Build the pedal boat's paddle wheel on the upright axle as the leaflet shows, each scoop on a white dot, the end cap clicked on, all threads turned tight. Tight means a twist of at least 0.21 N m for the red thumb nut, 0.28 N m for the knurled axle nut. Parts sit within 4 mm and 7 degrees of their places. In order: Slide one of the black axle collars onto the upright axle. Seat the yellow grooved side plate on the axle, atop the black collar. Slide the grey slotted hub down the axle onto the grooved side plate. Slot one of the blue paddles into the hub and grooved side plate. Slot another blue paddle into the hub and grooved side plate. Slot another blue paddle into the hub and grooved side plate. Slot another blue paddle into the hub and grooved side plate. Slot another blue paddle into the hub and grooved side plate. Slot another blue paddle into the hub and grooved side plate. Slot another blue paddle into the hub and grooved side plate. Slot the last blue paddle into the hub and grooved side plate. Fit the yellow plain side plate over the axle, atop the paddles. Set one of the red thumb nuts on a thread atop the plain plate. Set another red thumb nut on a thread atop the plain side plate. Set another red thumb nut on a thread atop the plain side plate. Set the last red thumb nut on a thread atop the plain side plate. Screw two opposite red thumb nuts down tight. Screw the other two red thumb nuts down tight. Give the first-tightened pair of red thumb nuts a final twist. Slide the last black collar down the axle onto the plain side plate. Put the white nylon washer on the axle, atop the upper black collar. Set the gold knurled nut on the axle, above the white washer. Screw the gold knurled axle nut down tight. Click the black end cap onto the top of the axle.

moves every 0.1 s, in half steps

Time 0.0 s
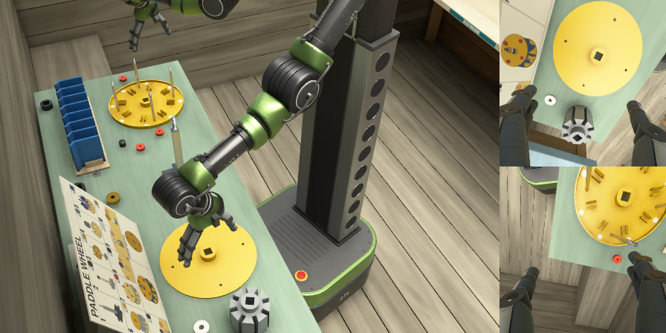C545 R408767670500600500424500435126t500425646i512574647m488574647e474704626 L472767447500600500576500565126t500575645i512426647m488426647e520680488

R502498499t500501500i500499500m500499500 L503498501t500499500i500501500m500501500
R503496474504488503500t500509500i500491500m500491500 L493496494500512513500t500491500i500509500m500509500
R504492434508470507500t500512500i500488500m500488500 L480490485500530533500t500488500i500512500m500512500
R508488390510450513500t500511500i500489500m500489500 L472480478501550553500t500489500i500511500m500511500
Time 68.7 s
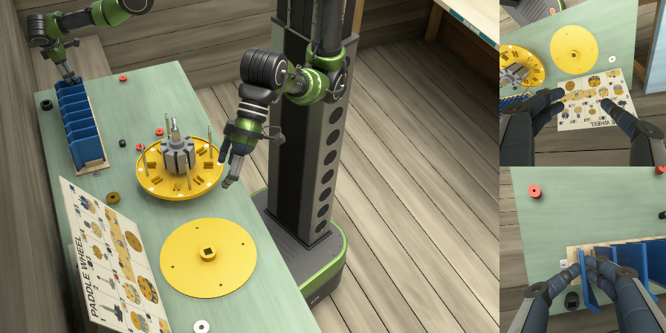C545 R345779629527596496535487407001t500490645i512509647m488509647e417691612 L485710452465594500501500400052t500535645i512466646m488466647e543707529

Rt500522487
Rt500522488m500482491
hold
hold
R502454499
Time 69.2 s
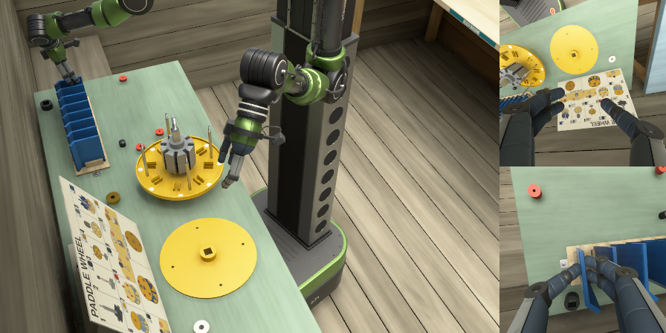C545 R345779629527596496535487407001t500491645i512509647m488509646e417691612 L485710452465594500501500400052t500535645i512466646m488466647e543707529

R500410500
R500368500
R508350498502498499500
R522348494501494497500
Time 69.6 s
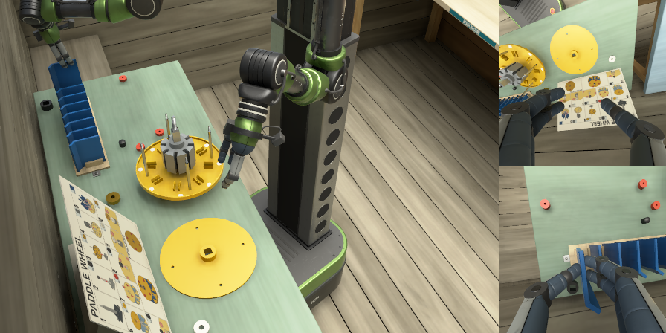C545 R344762629526596497535487407001t500491645i512509647m488509646e422695612 L485710452466594500501500400052t500535645i512466646m488466647e543707529

R544360486499488498500
R583398474499478498500
R620436464499468498500
R649468454501460497500
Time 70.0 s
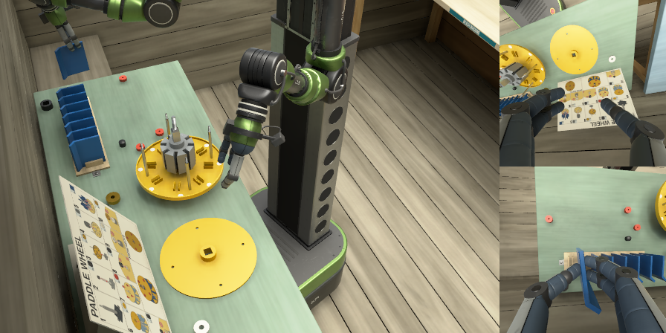C545 R358743624527596500547487413001t500491645i512509647m488509646e434700610 L484710452466594500501500400052t500535645i512466646m488466647e543707529

R660480451501456497500
R663486448499454498500
R661488444499454498500
R658490441499452498500
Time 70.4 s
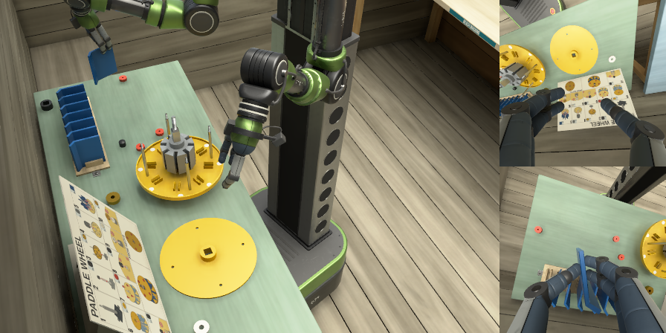C545 R381740617526596506565488425001t500491645i512509647m488509646e461707610 L485710452465594500501500400052t500535645i512466646m488466647e543707529

R656490438499450498500
R654490432499450498500
R652488428499448498500
R648486419499446498500
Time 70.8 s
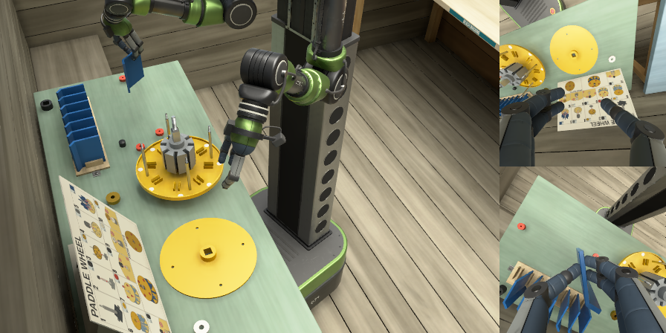C545 R409738604522596515586488450001t500491645i512509647m488509646e486706617 L485710452465594500501500400052t500535645i512466646m488466647e543707529

R643486413499444498500
R633488407498442496500
R625488399498440496500
R614488389498438496500
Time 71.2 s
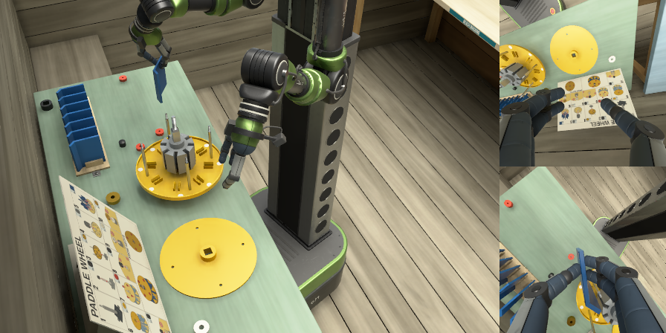C545 R430736589516596522597488481001t500491645i512509647m488509646e493701635 L485710452465594500501500400052t500535645i512466646m488466647e542707529

R606488377499436498500
R594488365498436496500
R585488356498434496500
R572486347498434496500
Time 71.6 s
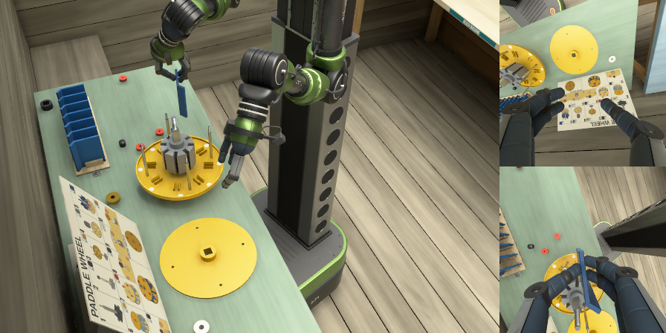C545 R445734567508596527598487517001t500491645i512509647m488509646e476703637 L485710452465594500501500400052t500535645i512466646m488466647e542707529

R561486343499434498500
R550486339499436498500
R540486342499436498500
R532496357499444498500
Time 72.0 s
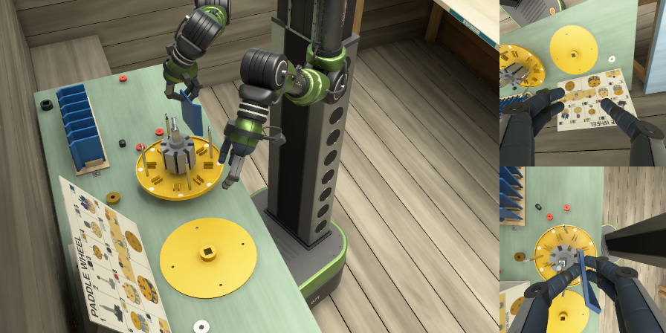C545 R453732541498596529585487551001t500491645i512509647m488509646e469707617 L485710452465594500501500400052t500535645i512466646m488466647e542707529

R523510379499452498500
R515540415497466499500
R509564449497478499500
R505560478
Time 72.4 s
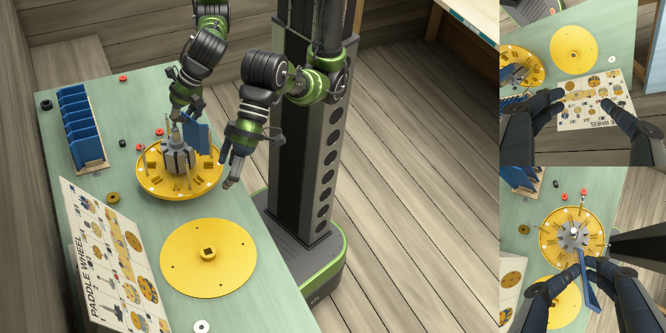C545 R455738527493596528574486566001t500491645i512509647m488509646e469707606 L485710452465594500501500400052t500535645i512466646m488466647e543707529

R501538493
hold
R501504502t500521489i500481491m500481491
hold
